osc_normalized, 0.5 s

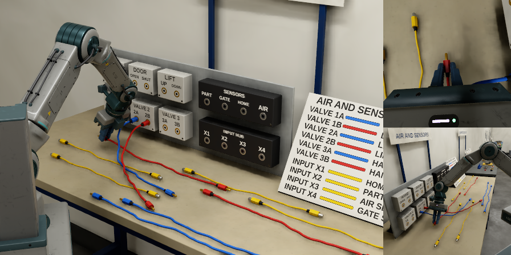R 621 -269 39, 41 28 -87, 58 -81 1, 14. Base. Camera -1398 -140 847, 91 -19 -36, -21 -98 -1

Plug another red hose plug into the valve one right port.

[0.062, 0.020, 0.304, -0.001, -0.012, -0.523, 1.00, 0.000, 0.000, 0.000]
